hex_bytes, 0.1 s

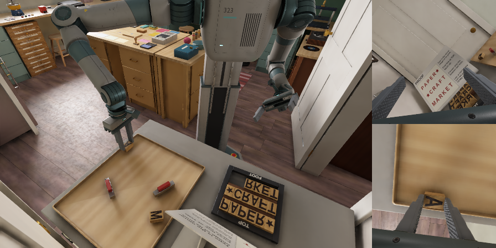R -251 642 593, 0 100 0, -52 0 -85, 44. L 351 471 607, -54 -15 -83, -67 67 32, 128. Base. Camera 1530, 1 66 75, 100 -2 0

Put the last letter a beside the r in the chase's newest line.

8D27D178D8008077F2BC1800800800800800800000800800800
